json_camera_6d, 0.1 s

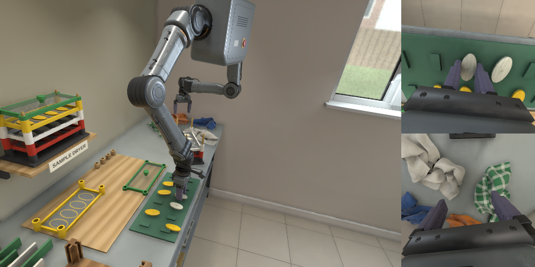R -132 -157 1624, -11 90 42, -89 10 -45, 94. L -92 287 1064, -10 90 43, -32 38 -87, 31. Base. Camera 1546, 11 -90 -43
{"right": {"position": [-0.132, -0.157, 1.624], "rotation": [0.444, 0.425, -0.789, -0.890, 0.102, -0.445], "gripper": 0.094}, "left": {"position": [-0.092, 0.287, 1.064], "rotation": [0.940, 0.229, -0.251, -0.324, 0.376, -0.868], "gripper": 0.031}, "base": [0.000, 0.000, 0.000]}

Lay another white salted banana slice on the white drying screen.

{"right": {"position": [-0.132, -0.157, 1.624], "rotation": [0.443, 0.425, -0.789, -0.890, 0.102, -0.445], "gripper": 0.094}, "left": {"position": [-0.094, 0.261, 1.069], "rotation": [0.946, 0.222, -0.236, -0.307, 0.380, -0.872], "gripper": 0.030}, "base": [0.000, 0.000, 0.000]}
